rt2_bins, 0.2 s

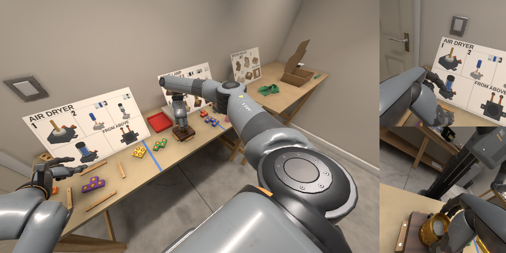R 587 -302 87, 1 2 -100, -91 41 0, 63, tips 17 7 124, 27 86 125, 6 87 124, -13 41 66. L 537 178 169, 46 -56 -69, -77 -63 -1, 29, tips 16 -15 123, 26 -77 125, 6 -44 74, -13 -40 66. Base. Head -33 45. Camera 119 -43 593, 59 -39 -71, -55 -84 0

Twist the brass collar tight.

0 128 128 128 128 128 128 87 128 128 128 128 128 128 128 128 128 128 128 128 128 128 128 128 128 128 179 128 128 128 128 128 128 128 128 128 128 128 128 128 128 128 128 128
